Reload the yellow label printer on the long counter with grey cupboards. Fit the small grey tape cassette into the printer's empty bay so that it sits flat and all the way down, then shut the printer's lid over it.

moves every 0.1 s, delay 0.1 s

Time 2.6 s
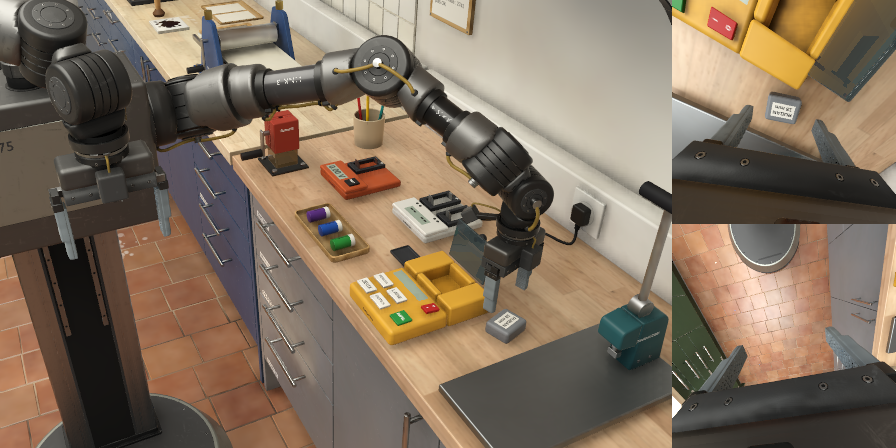C533 R430635445500600500590500544110e361557467 L575700495500600500574500568083e522609530

L500521499500499500500
L501524499
L501522500
L500516500
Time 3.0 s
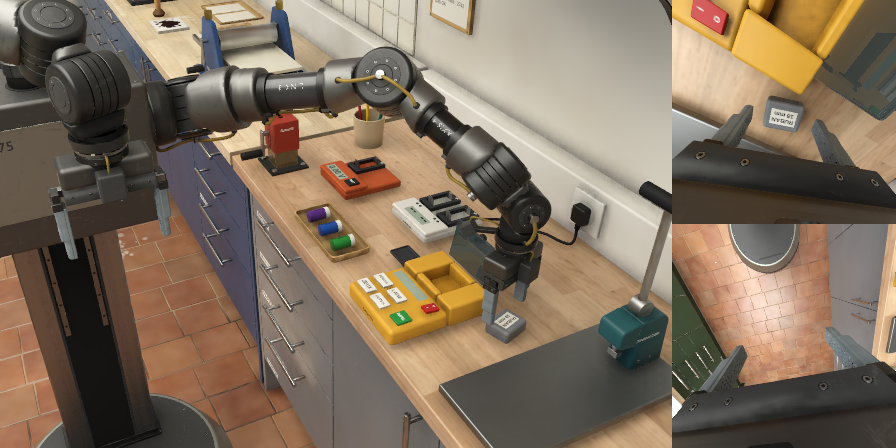C533 R430635445500600500590500544110e361557467 L575708495499600500573500568083e523614529

L499508500
hold
hold
L500499500500500499462
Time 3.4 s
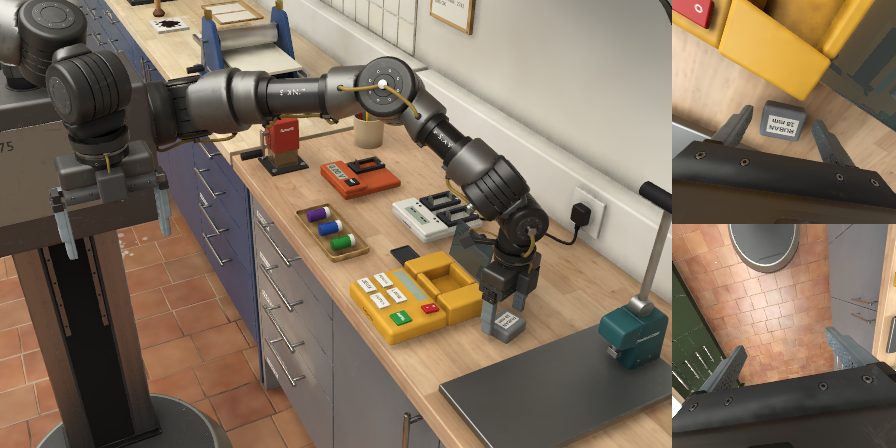C533 R430635445500600500590500544110e361557467 L575712495500600500573500568083e524617528

hold
L500500500
Le499498497
hold
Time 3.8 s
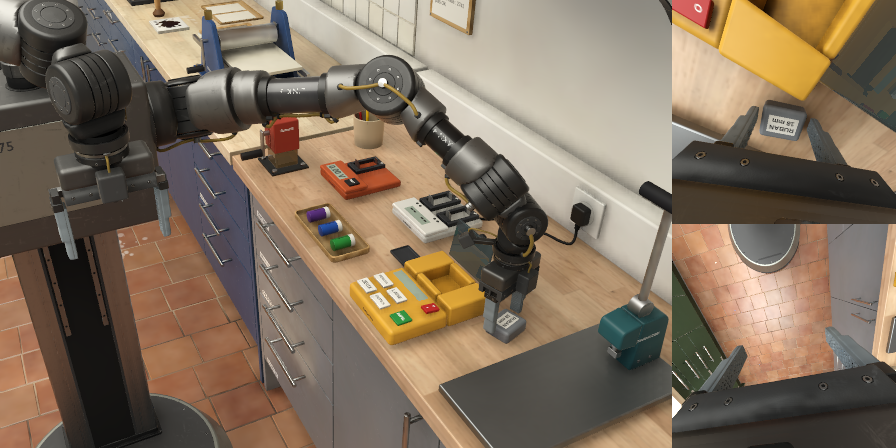C533 R430635445500600500590500544110e361557467 L575712495500600500573500568062e524617529

hold
hold
hold
L499495501500503500500
L498490502500507500500
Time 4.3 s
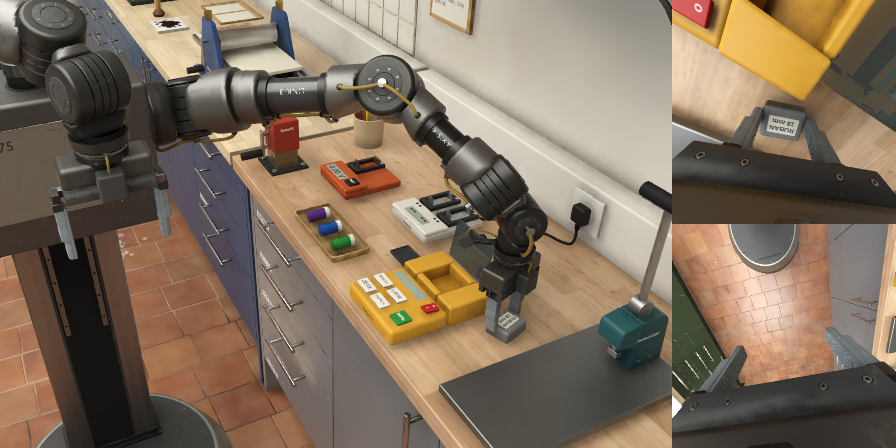C533 R430635445500600500590500544110e361557467 L575712495500600500573500568059e524616529

L498482503500511500500
L497475503500515500500
L496471503500518500500
L496471504500518500500
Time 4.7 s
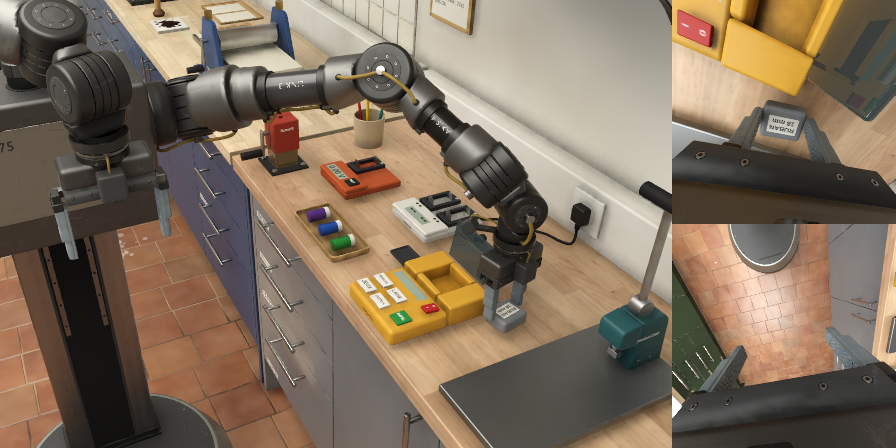C533 R430635445500600500590500544110e361557467 L575705496500600500583500556059e523611531

L496471504501519501500
L496471503501519500500
L496471503500519500500
L496471504500518500500
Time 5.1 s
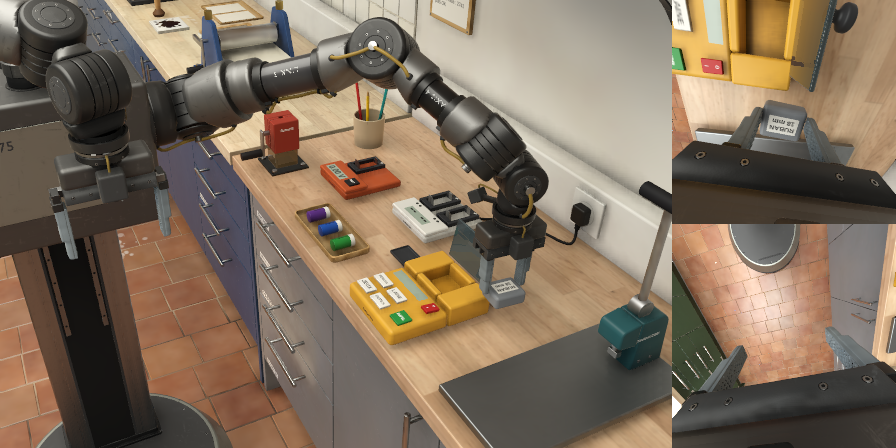C533 R430635445500600500590500544110e361557467 L573693498500600500595500532059e520601533

L496471504500519500500
L495472505500519500500e489476502
L493476507500518500500
L492480508500518500500
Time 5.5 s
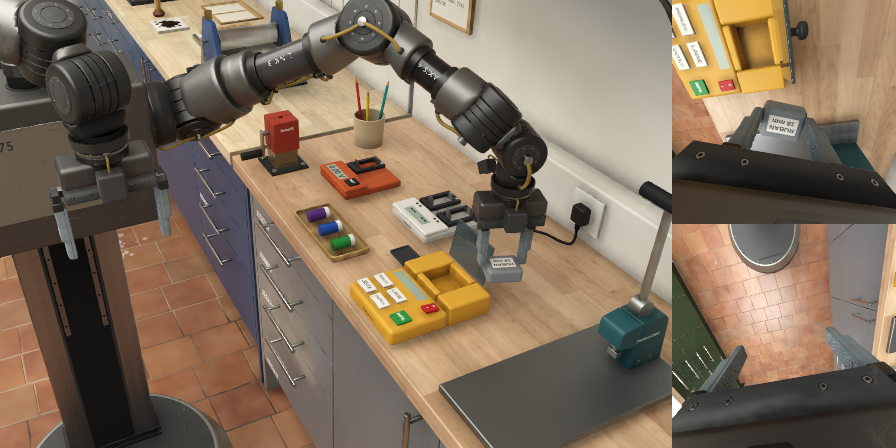C533 R430635445500600500590500544110e361557467 L571682500500600499600500505059e516592535

L489485512500519500500
L487490515500519501500
L484495517500519501500
L483498519500519500500
